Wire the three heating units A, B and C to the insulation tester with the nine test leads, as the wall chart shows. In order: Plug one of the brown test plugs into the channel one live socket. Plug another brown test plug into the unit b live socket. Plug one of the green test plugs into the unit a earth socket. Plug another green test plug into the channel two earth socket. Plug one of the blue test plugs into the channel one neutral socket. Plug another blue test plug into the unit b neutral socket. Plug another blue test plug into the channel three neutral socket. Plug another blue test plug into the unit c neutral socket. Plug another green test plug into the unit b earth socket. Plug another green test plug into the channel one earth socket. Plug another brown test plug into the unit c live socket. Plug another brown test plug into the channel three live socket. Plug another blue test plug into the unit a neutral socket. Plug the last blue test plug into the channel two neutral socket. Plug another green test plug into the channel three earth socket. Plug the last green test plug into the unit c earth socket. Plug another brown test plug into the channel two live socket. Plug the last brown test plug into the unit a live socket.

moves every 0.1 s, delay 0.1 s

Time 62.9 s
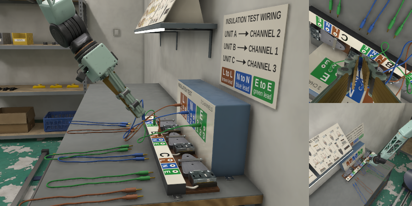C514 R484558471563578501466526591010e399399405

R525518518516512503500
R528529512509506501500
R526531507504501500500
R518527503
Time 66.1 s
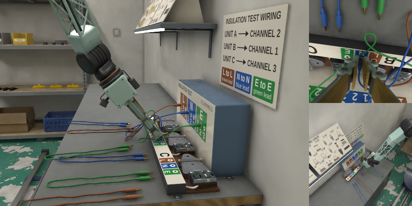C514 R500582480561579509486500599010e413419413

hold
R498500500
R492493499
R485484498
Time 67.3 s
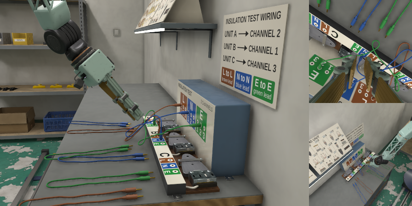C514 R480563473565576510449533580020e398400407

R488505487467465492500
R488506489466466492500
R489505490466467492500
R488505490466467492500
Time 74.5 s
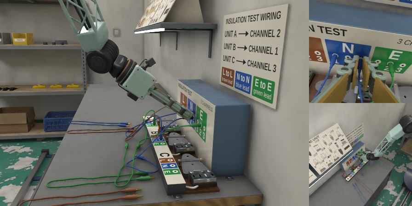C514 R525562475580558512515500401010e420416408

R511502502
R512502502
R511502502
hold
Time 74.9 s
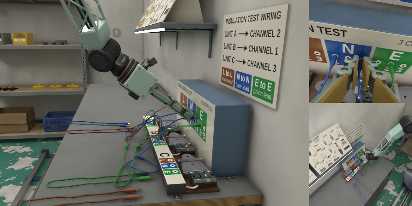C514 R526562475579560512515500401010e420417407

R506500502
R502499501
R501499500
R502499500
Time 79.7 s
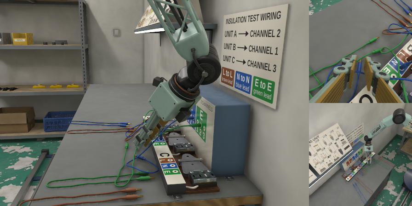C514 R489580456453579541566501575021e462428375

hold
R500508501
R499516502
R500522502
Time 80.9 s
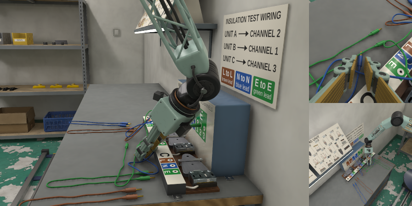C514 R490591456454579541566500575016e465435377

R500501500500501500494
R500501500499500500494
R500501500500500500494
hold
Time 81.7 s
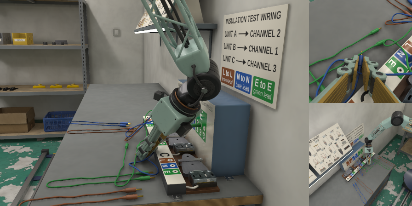C514 R491589454455579541567500575010e465435376

R497468492486496484500
R491466492483495479500
R491469493482495476500
R490472493483494476500
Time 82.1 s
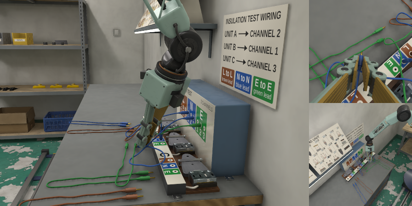C514 R490577450473593525563498578010e452416377

R493475493486494477500
R496480491488494479500
R498483490489494481500
R500487490489494483500
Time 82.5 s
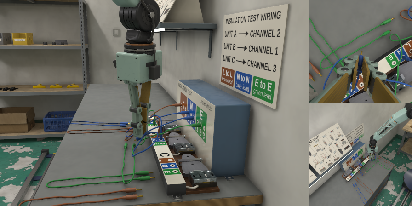C514 R488567446503600507554492584010e431398382

R502490489490495484500
R503492488490495484500
R504492487491494484500
R506494487491494484500
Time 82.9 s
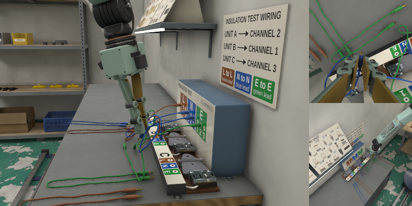C514 R489562442526597496545492589010e419392385

R506494486491494484500
R507495487491494484500
R508498488490494483500
R510500489489495482500
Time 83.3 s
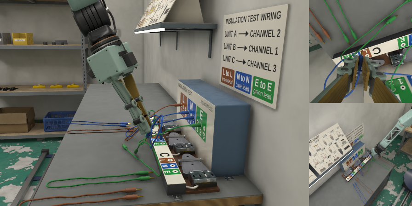C514 R492560436547588489534493594010e413390388

R512502490489495481500
R514505489490494481500
R517510490492492480500
R519516494495493483500
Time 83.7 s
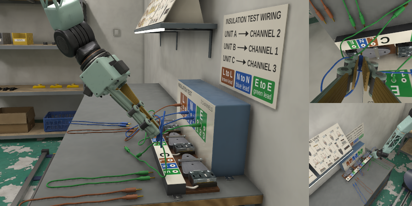C514 R498562431568571484524499597010e410397397

R522525499497496490500
R518529501
R511525501
R504515501501499499500
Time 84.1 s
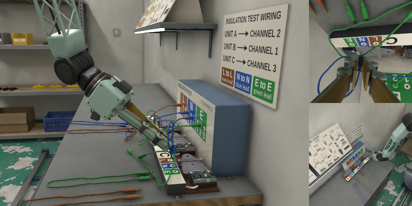C514 R506573430577562484520501598010e415410405

hold
hold
hold
hold
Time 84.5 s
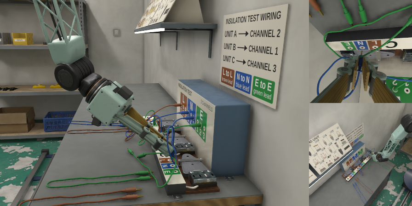C514 R506575431578561485519500598010e417413407

hold
hold
R500503501499500500500
R500506501499500499500
R501508501499500499500
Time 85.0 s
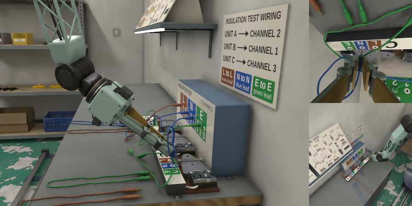C514 R506575431578561485519500598010e417414407

R500508500
R500509499
R500510500
R501513500
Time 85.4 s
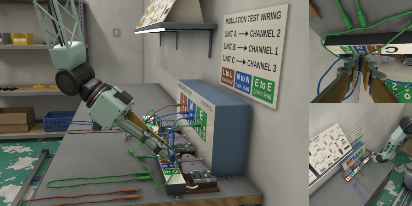C514 R506579431578560484519501598010e418417409

R501514500
R502515499
R502514500
R502514499
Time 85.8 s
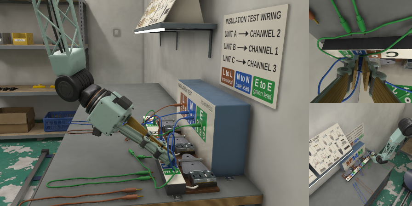C514 R507582431580558484519500598010e419421412

R502512500
R501505500
R500498500
R499497500
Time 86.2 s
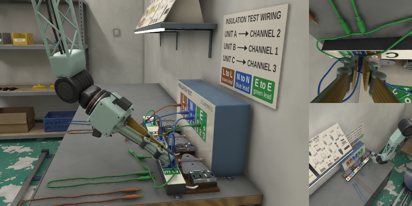C514 R507582431579559484519501598010e419421412

hold
hold
hold
R500498500500500500510
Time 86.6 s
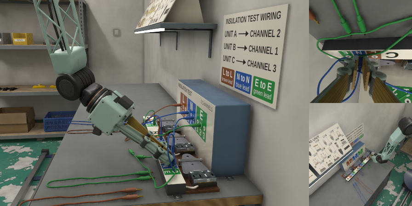C514 R507582431578561485518501598010e419420410

hold
R499498500
hold
R496498500
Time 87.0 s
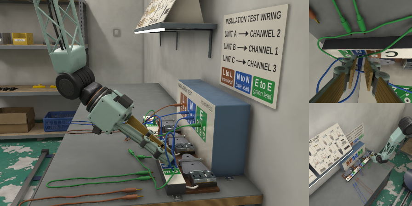C514 R506581431578561485518501598021e419419410

R489493501
R481483501
R476473500
R474465498501502503500
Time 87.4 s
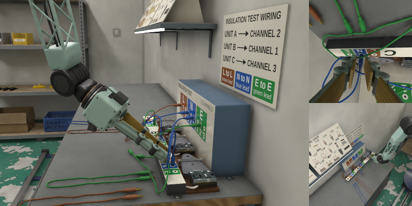C514 R502578431578560485518500598021e415415410

R475460497503505507500
R482468498507508513500
R489485504511510519500
R496497508514511521500
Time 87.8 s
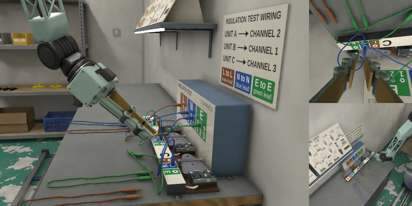C514 R491562430572568485524497597021e406398400

R497500510515510520500
R497499510515509518500
R498499511514509516500
R497499510513509515500
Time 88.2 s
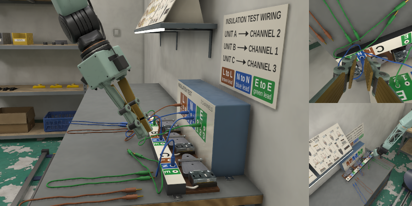C514 R489562434548587492541486590021e411389388

R497499511512509513500
R497499510511508512500
R497499511511508512500
R497499511511509513500
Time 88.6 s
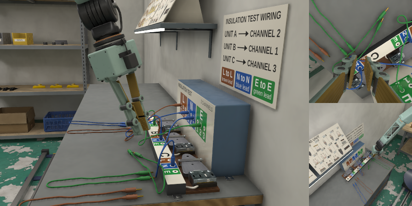C514 R488561438531595501555481581021e416387382

R496499510511509513500
R497501510510509513500
R497501510510508513500
R498503510510508514500
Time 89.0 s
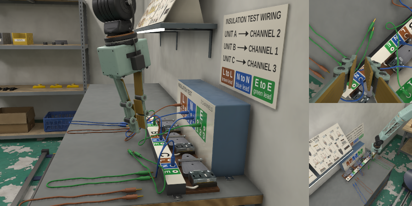C514 R486561442515598511569482570021e422387377

R498505508510508517500
R499508508511507519500
R501511509512507521500
R502515508514505523500
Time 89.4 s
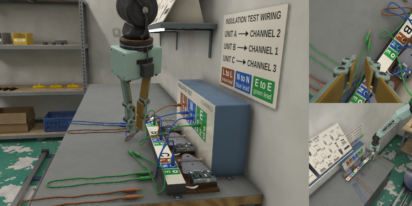C514 R484563446494597523580491559021e431392374

R507521507517502524500
R517528506517495519500
R524531505515488511500
R521528504511487504500
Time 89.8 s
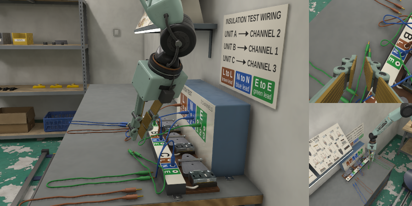C514 R487571449467585540582505557021e452410370

R516520502507489499500
R509509501
hold
R501501500501500499500
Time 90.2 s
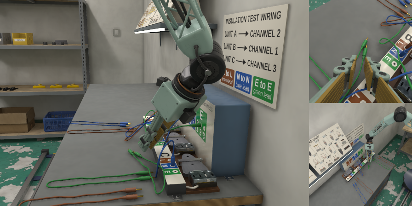C514 R494580450457580542571501570021e463425371

R500500500
hold
hold
hold
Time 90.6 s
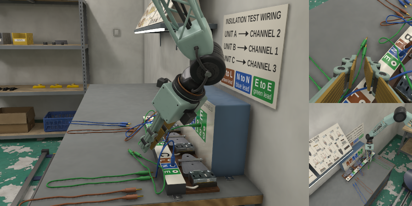C514 R494580450458580543571500570021e463425370

R497503506500503501496
R492506512501505501500
R488509517502507502500
R487511519503508502500
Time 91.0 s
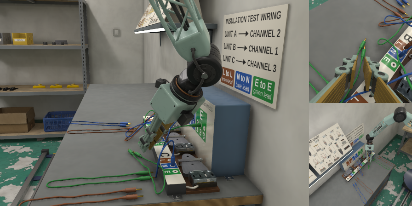C514 R493582453459579545574500567017e463426372

R489516516503507501500
R492518511502504501500
R496516505501502501500
R499512503
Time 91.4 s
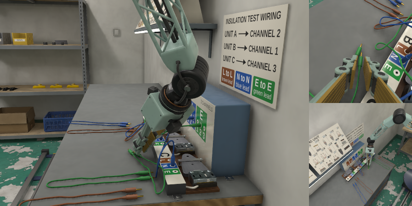C514 R488588459461577551580500560017e462429376

hold
R500503500
R499503500500500499483
hold
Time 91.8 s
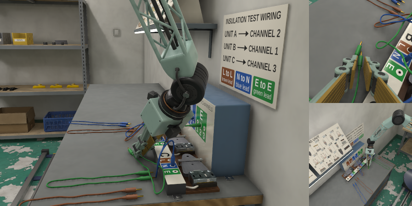C514 R487591460461577551580501560017e463431376

hold
hold
hold
hold
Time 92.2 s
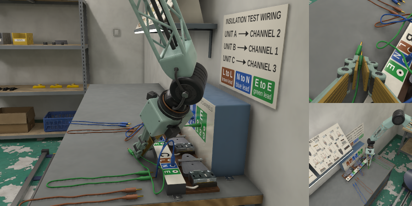C514 R487591460461577551580500560009e463431376

hold
hold
R501502500500500500510
R501502500500500500509
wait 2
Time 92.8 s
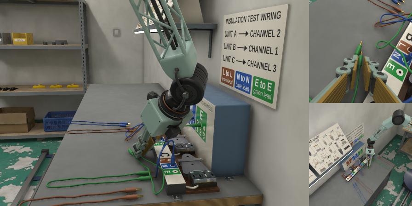C514 R488591460461577551580500560018e463431376

R499502500
hold
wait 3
R497502501502500501500
R496502501503500502482
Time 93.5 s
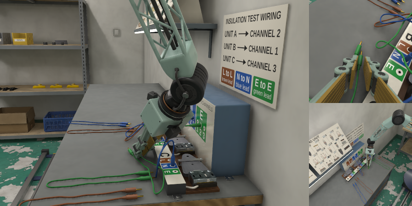C514 R488591460461577551580500560017e463431376

hold
hold
hold
hold
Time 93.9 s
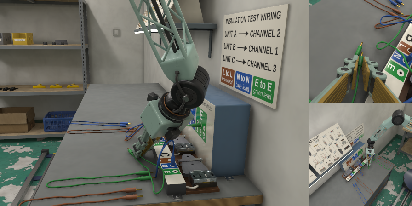C514 R487591460460575553580500560010e464432376

hold
hold
hold
R499492501
R498481501499500498500
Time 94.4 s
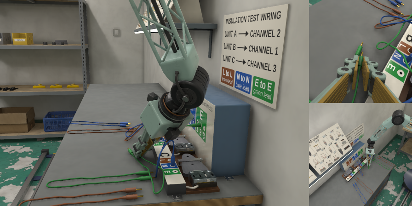C514 R487591460460575553580500560009e464432376

R497468501495499491500
R495461502491497485500
R492459502488496480500
R492461502488496476500
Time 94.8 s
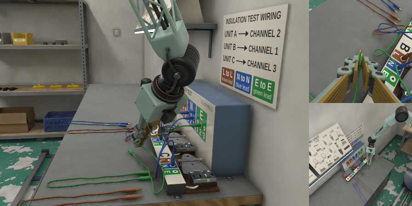C514 R485579460468581549579494561009e454417375

R491464502489495475500
R491472502489492478500
R491482502489490482500
R491487502490490484500
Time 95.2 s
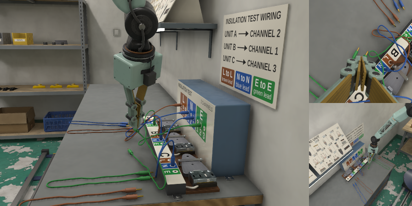C514 R482564461495593535569478569000e431395378

R494491501492492489500
R497497501
hold
hold
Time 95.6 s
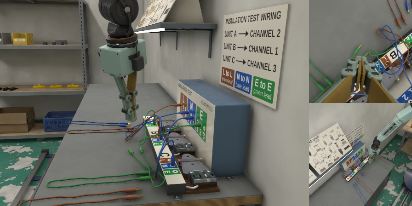C514 R479561462506596526557475579000e422391381

hold
hold
hold
hold
R499501499504504501521
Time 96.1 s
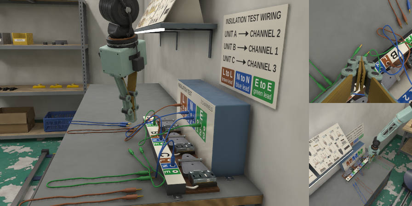C514 R479561462506597525557476579000e422391381

R498502497507508502500
R498501496508509503500
R498501497508508503500
R498502497508508503500
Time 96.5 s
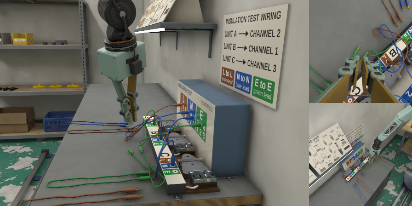C514 R478561461507594532565471571013e423389379

R499502497507508503500
R499502497507507504500
R499501497508507505500
R498502496508508506500
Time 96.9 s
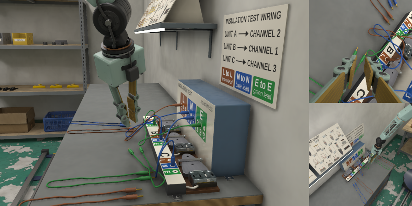C514 R478562459507591542574467559021e424389376

R499502496508508506500
R499502496509508506500
R499502497509509506500
R498504496512511510500
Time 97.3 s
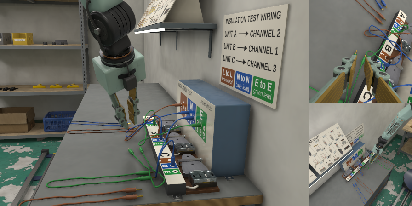C514 R477563458505585552583467545021e428389373

R498507493516514516500
R506514494519516520500
R513524498519514522500
R520534503515510519500
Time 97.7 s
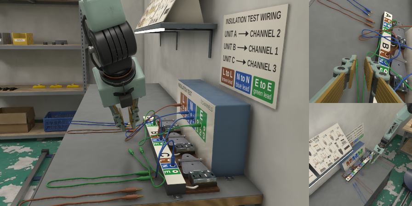C514 R477566455502574568596479521021e439395369

R523537506511506514500
R519532507507504508500
R515525506504502505500
R508513503502501502500
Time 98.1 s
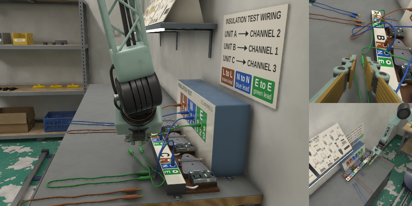C514 R486581458495562579600498508021e458417369

R504506501
hold
hold
R500501502500500500497
